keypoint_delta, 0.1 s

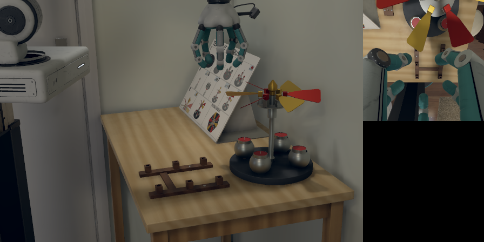R 92 267 1306, 1 100 0, -62 1 -79, 70, tips 0 -43 147, 40 -13 147, 25 35 147, -25 35 146, -41 -13 147. Base. Camera 1357, -1 31 95, 100 3 0

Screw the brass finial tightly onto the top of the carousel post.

R483497497501501503495500496t500501500i499501500m500500500r500500500l500500500
